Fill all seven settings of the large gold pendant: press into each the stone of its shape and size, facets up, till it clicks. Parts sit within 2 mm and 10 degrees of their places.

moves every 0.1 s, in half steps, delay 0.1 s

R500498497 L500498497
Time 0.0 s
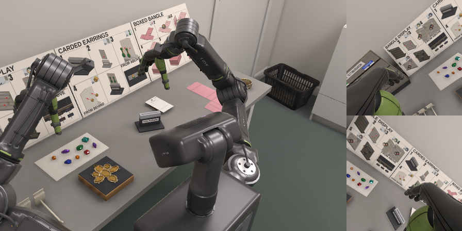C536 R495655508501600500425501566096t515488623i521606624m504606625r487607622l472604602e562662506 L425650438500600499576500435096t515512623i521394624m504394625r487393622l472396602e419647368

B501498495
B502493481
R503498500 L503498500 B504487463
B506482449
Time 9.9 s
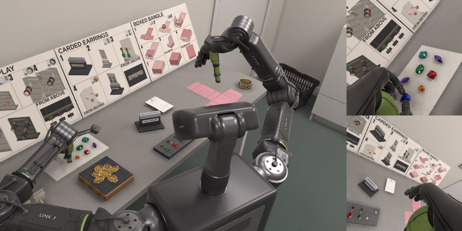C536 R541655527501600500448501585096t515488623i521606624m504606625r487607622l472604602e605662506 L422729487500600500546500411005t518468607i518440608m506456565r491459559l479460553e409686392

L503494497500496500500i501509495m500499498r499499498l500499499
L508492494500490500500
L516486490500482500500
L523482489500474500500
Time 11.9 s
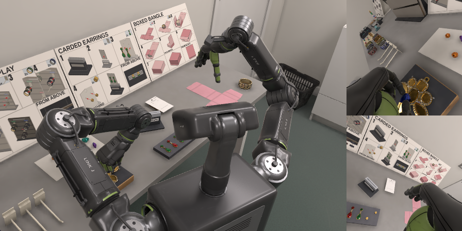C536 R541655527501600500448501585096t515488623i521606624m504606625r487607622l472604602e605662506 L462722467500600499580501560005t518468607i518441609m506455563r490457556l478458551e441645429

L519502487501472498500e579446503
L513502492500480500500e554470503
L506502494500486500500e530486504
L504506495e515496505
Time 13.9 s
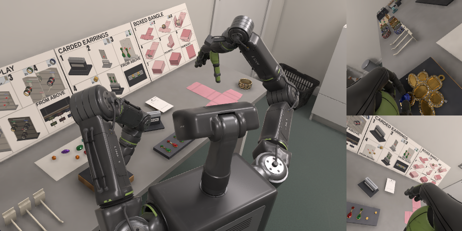C536 R541655527501600500447501585096t515488623i521606624m504606625r487607622l472604602e605661506 L465725462500600500563500578005t518468607i518441608m506455563r490457556l478458551e460629429

L499508497
L499504497
hold
hold
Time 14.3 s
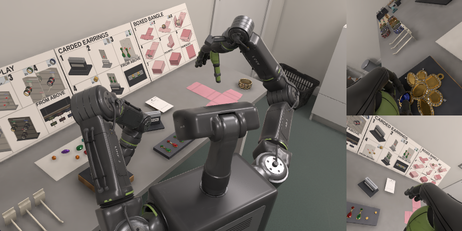C536 R541655527501600500448501585096t515488623i521606624m504606625r487607622l472604602e605661506 L465726463500600500563500577005t518468607i518440608m506455563r490457556l478458551e460630430

L499500497t500496498i501505498
L499498497t500500501i500501500
Lt500502500i500498500
L499496497t500504501i499496499
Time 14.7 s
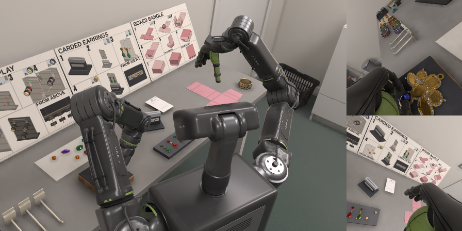C536 R541655527501600500448501585096t515488623i521606624m504606625r487607622l472604602e605661506 L465726463500600500563500577005t518468607i518440609m506455563r490457556l478458551e460630430

L499490497t500504501
L503482499t500501500i500497500m500501504r500502502l500501501
L508486507t500499499m500500506r500502506l501502505
L513494513m500500506r500500505l501501504
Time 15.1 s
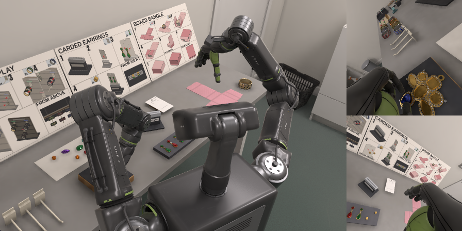C536 R541655527501600500448501585096t515488623i521606624m504606625r487607622l472604602e605661506 L465724463500600500563500577010t518471607i518436608m506456565r490459557l478459551e460629429

L509504509m500500506r500501504l501501506
L504510501m500500505r500500502
L499508497m500501504r500500502l500501504
Lr500500502l500500502
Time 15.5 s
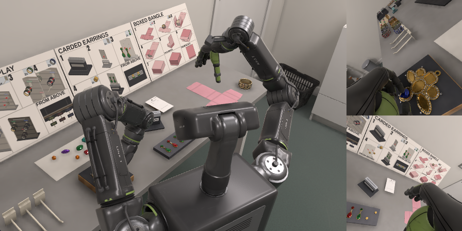C536 R541655527501600500448501585096t515488623i521606624m504606625r487607622l472604602e605661506 L467725465500600500563500577009t518470607i518436607m506456572r490459562l479461557e461631431

Lr500500502
Li499499501m500500501r500500502
Lt500501500i499498501r500500502
L501492498i499497501
L498484499
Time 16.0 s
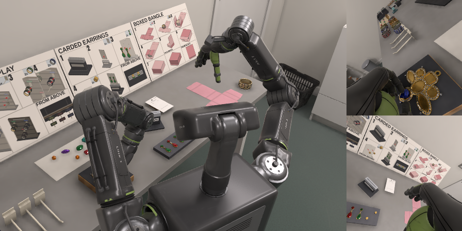C536 R541655527501600500448501585096t515488623i521606624m504606625r487607622l472604602e605661506 L467725465500600500563500577009t518471606i518436607m506457574r490459565l478461559e461631431

L494484504501502498500e489500496
L489490513500504500500i500501500e482512503
L479494531500508500500e473528510
L469494549502514501500e463542515
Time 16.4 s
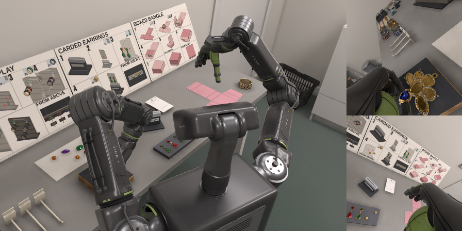C536 R541655527501600500448501585096t515488623i521606624m504606625r487607622l472604602e605662506 L465722469500600500566500575011t518471606i517434608m506457574r490459566l478461559e457633431

L457494566502518501500e470548522
L450498580500520500500e480552527
L446500585502522501500e489556532
L446504587502524501500
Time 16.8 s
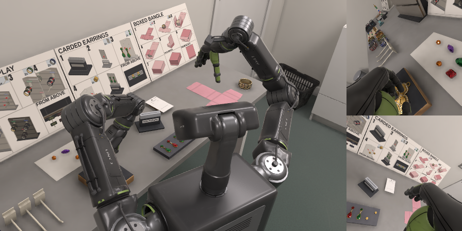C536 R541655527501600500448501585096t515488623i521606624m504606625r487607622l472604602e605661506 L456722484500600499575500566011t518471606i517435608m506457574r490459566l478461559e453641435

L446516585502524501500e503568535
L453528579504522501500e499582535
L460534565502518501500e503580530
L467530550502514501500e509568524
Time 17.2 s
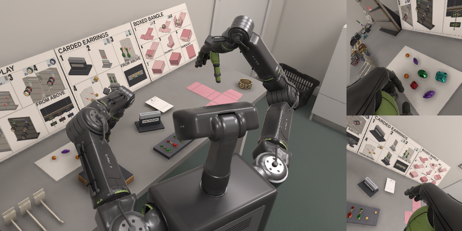C536 R541655527501600500448501585096t515488623i521606624m504606625r487607622l472604602e605661506 L443727504501600499585500552011t518471606i517435608m506457574r490459566l478461559e453661444

L479522533504510501500e509548518
L490512518504506501500e507528511
L496502507
hold
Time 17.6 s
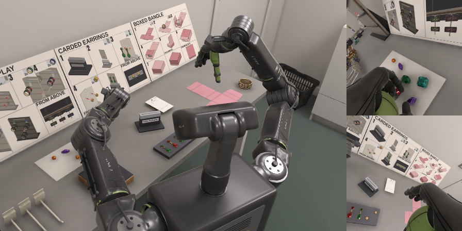C536 R541655527501600500448501585096t515488623i521606624m504606625r487607622l472604602e605661506 L440731509501600500588500548011t518471606i517435608m506457574r490459566l478461559e454668446

hold
L505498504500494500500
L508500507500488500500
L508510503500490500500e517530512
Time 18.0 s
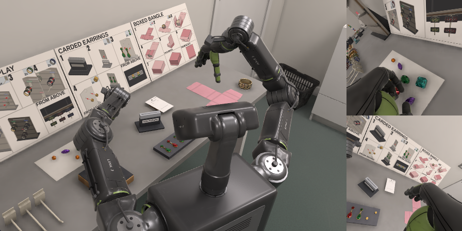C536 R541655527501600500448501585096t515488623i521606624m504606625r487607622l472604602e605661506 L441731510500600500586500552011t518471606i517435608m506457574r490459566l478461559e457670448

L503516499
L499514496
hold
Le499510502
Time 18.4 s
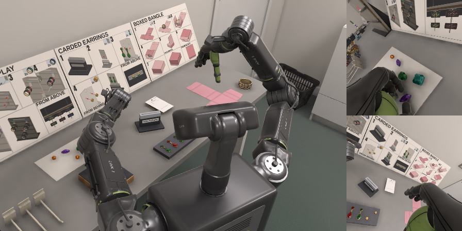C536 R541655527501600500448501585096t515488623i521606624m504606625r487607622l472604602e605661506 L441734510500600500585500553011t518471606i517435608m506457574r490459566l478461559e457673448

hold
L499500497
hold
hold
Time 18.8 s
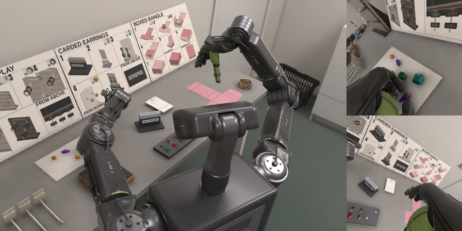C536 R541655527501600500448501585096t515488623i521606624m504606625r487607622l472604602e605661506 L441734510500600500585500553011t518471606i517435608m506457574r490459566l478461559e457674448

hold
L501496496500502500500
Le497508497
L499496496502502501500
hold
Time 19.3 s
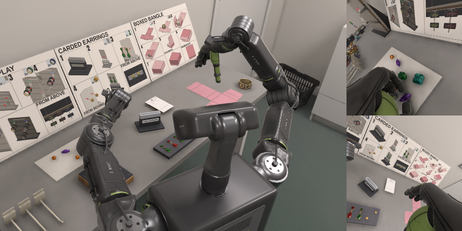C536 R541655527501600500448501585096t515488623i521606624m504606625r487607622l472604602e605662506 L442734510500600500585500552011t518471606i517435608m506457574r490459566l478461559e455675448

Le499510502
hold
hold
hold
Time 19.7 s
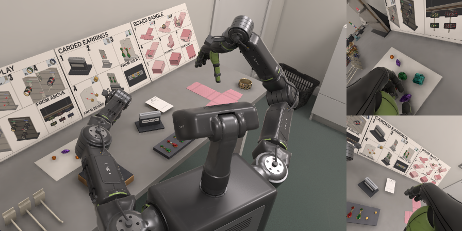C536 R541655527501600500448501585096t515488623i521606624m504606625r487607622l472604602e605662506 L442734510500600501585500552011t518471606i517435608m506457574r490459566l478461559e455676448

Lt500495500i501505500
hold
Li501505500e499514502
Li501505500
L497500497t500499500i500505500
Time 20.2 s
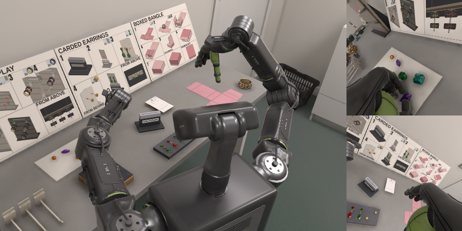C536 R541655527501600500448501585096t515488623i521606624m504606625r487607622l472604602e605661506 L442734510500600500585500552003t518466607i519440608m506457574r490459566l478461559e454677448

Lt500499500i500505500
Lt500501499i500501499
Lt501497497i501503497m500500498r500500499l501500499
Lt501494496i501506496m500500497r500500497l501500497
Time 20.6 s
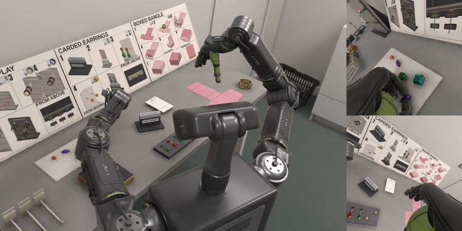C536 R541655527501600500448501585096t515488623i521606624m504606625r487607622l472604602e605661506 L441734510500600501585500552003t518467606i519443608m506457574r490459565l479461559e454677448

Lt501493497m500500497
Lt500495497i501506497m500500497r500500497
Lt500498498i501504498m500500497r500500497l500500498
L499496496i501503499m500500497l500500498
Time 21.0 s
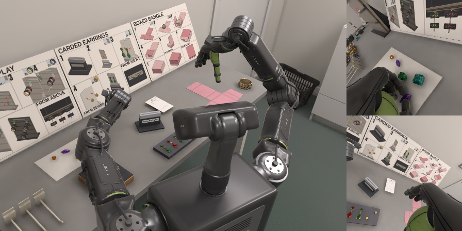C536 R541655527501600500448501585096t515488623i521606624m504606625r487607622l472604602e605661506 L441734510500600501585500552002t518467606i519442608m506457570r490460562l479461556e454677448

L499490496m500500497r500500497l500500498
L501482498m500500497l500499498
L501474498t499499499r500499498
L499470496
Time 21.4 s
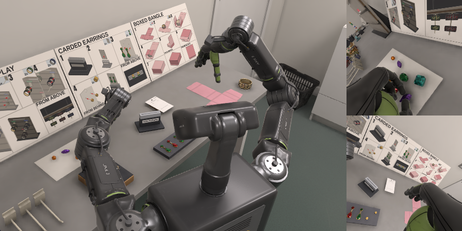C536 R541655527501600500448501585096t515488623i521606624m504606625r487607622l472604602e605661506 L442731510500600501586500552002t518466606i519442608m506457567r490460559l479460554e454676447

L499480496
hold
hold
L501494490500506500500
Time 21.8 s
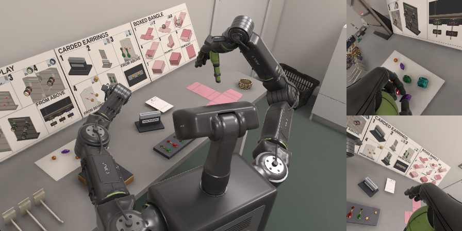C536 R541655527501600500448501585096t515488623i521606624m504606625r487607622l472604602e605661506 L442728510500600501585500552002t518466606i519442608m506457566r490459559l479460553e454674447

L504486480500512500500
L508472465500522500500
L512464451500534500500e439450455
L514470437500544500500i500504498m500499499r500499499e439432444
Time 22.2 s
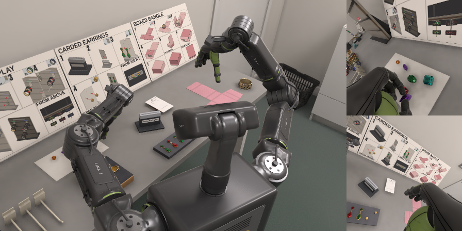C536 R541655527501600500448501585096t515488623i521606624m504606625r487607622l472604602e605661506 L443724504500600501593500536002t518466606i519442608m506457566r490459559l479460553e443668440

L518478426498550499500t500498498i500504497l500499499e441434436
L521484418498556499500t501497498i501505497m500499498r499499498e446436427
L524494409498564499500t500496498i501506497m500499498l500499498e443450418
L526498401498568499500t500495497i501507496e440470413
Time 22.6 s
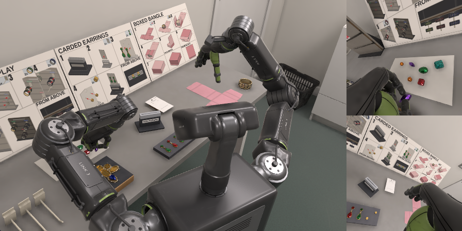C536 R541655527501600500448501585096t515488623i521606624m504606625r487607622l472604602e605662506 L447721489500600500600500500003t518466606i519442608m506455564r490458557l478459552e433656429

L526498401500568500500t500494497r500499499e443484412
L523502413500560500500m500500499e451494418
L518506428498550499500e460508430
L513506447498538499500e469518448
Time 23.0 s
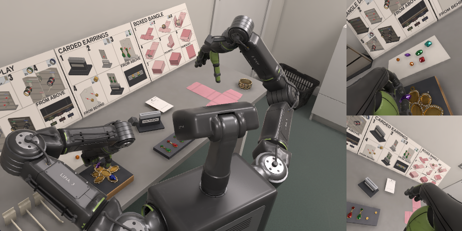C536 R541655527501600500447501585096t515488623i521606624m504606625r487607622l472604602e605661506 L452721469500600501589501454003t518466606i518442608m507455563r490457556l478458551e421652410

L509504465498524499500t500495497
L506506481498512499500t500498499i501504498
L503510492t500499499i501503498m500500501
L501510498m500500502r500500501l501500501
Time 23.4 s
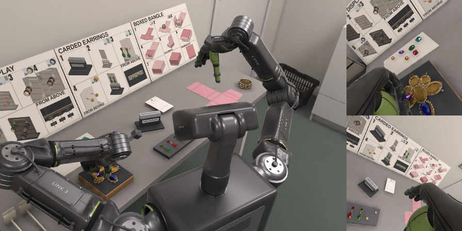C536 R541655527501600500448501585096t515488623i521606624m504606625r487607622l472604602e605662506 L454723463500600500580500440003t518466606i518442608m507455563r490457556l478458551e416655402

L499506497r500501501
L499500497
hold
hold
hold
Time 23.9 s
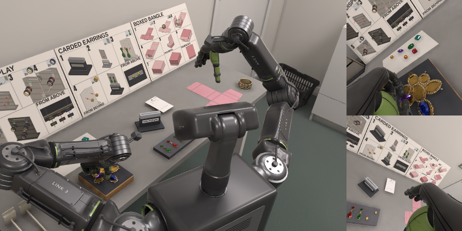C536 R541655527501600500448501585096t515488623i521606624m504606625r487607622l472604602e605662506 L454724462500600499580500440003t518466606i519442608m506455564r490458557l479458552e416656402

L502502501500498500500
L504504501500496500500
L504504499
L503504499
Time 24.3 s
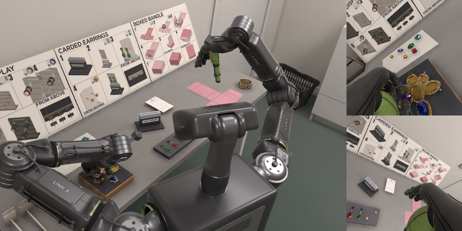C536 R541655527501600500448501585096t515488623i521606624m504606625r487607622l472604602e605662506 L455725463500600499581500442003t518466606i519442608m506455564r490458557l479458552e417656403

L501508498
L499512497
hold
L499506496t500498499i500504499
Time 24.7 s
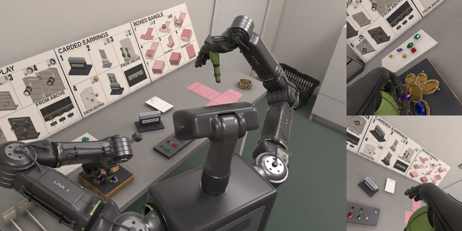C536 R541655527501600500448501585096t515488623i521606624m504606625r487607622l472604602e605662506 L455726463500600500581500442003t518466606i519442607m506455564r490458557l479458552e417657404

Lt500497498
Lt500496498i500506498m500500499r500499499
Lt500495497i501507497l500500499
L499502496500498500500
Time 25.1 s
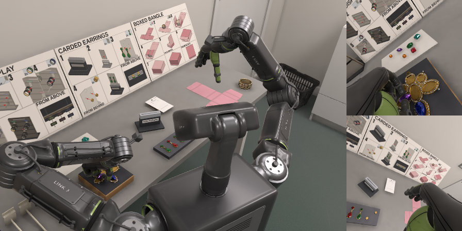C536 R541655527501600500448501585096t515488623i521606624m504606625r487607622l472604602e605662506 L455726463500600500581500442003t518466606i518442607m507455564r490457557l479458552e417657404

L499498496500494500500m500500499
L499498496500490500500
L499500497500488500500r500500499
L499500496t500498499i501504499
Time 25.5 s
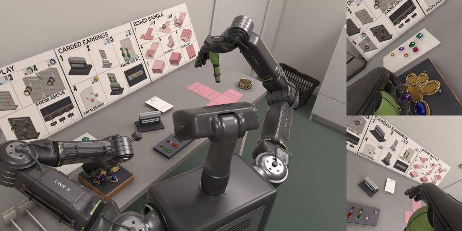C536 R541655527501600500448501585096t515488623i521606624m504606625r487607622l472604602e605662506 L455726463500600500584500446003t518466606i518442607m507455563r490457556l478458551e417657405

L500500494500504500500r499500500
L501500496500516500500t500497498i501504498
L503502497500522500500i501505498
L503502497500516500500t500496497i501506497
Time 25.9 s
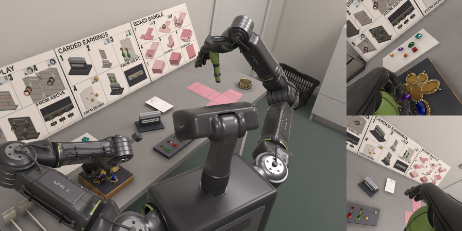C536 R541655527501600500448501585096t515488623i521606624m504606625r487607622l472604602e605662506 L455726463500600500580500440003t518466606i519442608m507455563r489457556l478458551e416657403

L503502499500504500500t500495497i501507497
L502502501500490500500t500494497
L501502503501482498500
L499502502501486498500
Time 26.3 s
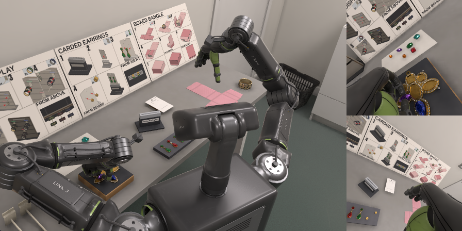C536 R541655527501600500448501585096t515488623i521606624m504606625r487607622l472604602e605662506 L455726463500600500583500444003t517466606i519442607m507455563r489457556l478458551e417657405

L496504499
L497504495500502500500
L500506494498506499500
L499508496498506499500
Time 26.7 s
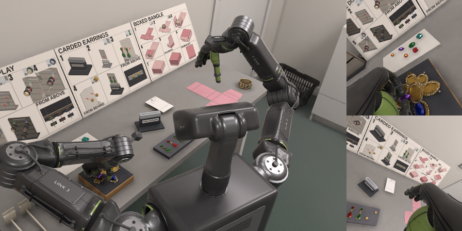C536 R541655527501600500448501585096t515488623i521606624m504606625r487607622l472604602e605662506 L455726463500600500583500444003t518466606i519442607m507455563r489457556l478458551e417657405

L499510496
hold
hold
hold
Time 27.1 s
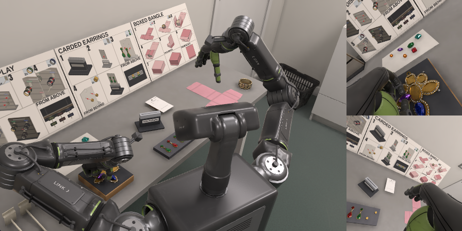C536 R541655527501600500448501585096t515488623i521606624m504606625r487607622l472604602e605662506 L455726463500600500582500443003t518466606i519442607m507455563r489457556l478458551e416658404

L499504496498504499500e503494499
L499498496
L497498495500496500500
L497500495500490500500
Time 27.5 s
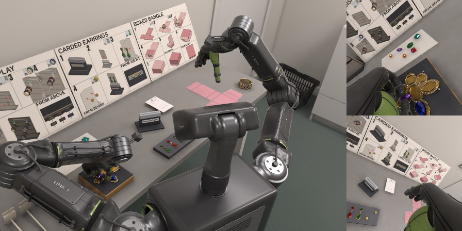C536 R541655527501600500448501585096t515488623i521606624m504606625r487607622l472604602e605662506 L455726463500600500582500442003t518466606i519442608m507455563r489457556l478458551e417656404

Lt501495497
L502500494500504500500t501494497
L504502495500516500500
L505502497500522500500
